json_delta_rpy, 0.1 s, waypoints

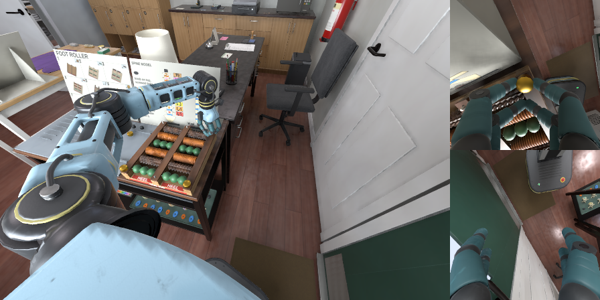R 317 -300 263, 0 0 -100, 16 99 0, 112, tips 19 -66 131, 19 66 131, -19 66 131, -19 -66 131. L 523 388 70, -1 -1 -100, -13 -99 1, 19, tips 19 17 130, 19 -18 131, -19 -5 126, -19 6 127. Base. Head 33 49. Camera 120 44 550, 55 36 -75, 55 -84 0

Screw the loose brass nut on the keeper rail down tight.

{"right": {"position": {"x": -0.6, "y": -0.9, "z": -0.1}, "rotation": {"roll": 0.0, "pitch": 0.0, "yaw": 0.5}, "index": {"index_x": 0.0, "index_y": -0.1, "index_z": 0.0}}, "left": {"position": {"x": 0.2, "y": 6.0, "z": 1.2}, "rotation": {"roll": 0.0, "pitch": 0.0, "yaw": -21.6}, "grip": 0.04, "thumb": {"thumb_x": -0.5, "thumb_y": -20.0, "thumb_z": -9.5}, "index": {"index_x": 1.0, "index_y": 31.0, "index_z": -17.0}, "middle": {"middle_x": 0.0, "middle_y": 16.9, "middle_z": -10.0}, "ring": {"ring_x": 0.0, "ring_y": -16.1, "ring_z": -9.1}}, "base": {"forward": 0.4, "left": -0.5, "turn_left": 0.0}, "head": {"pan": -0.2, "tilt": 0.0}}
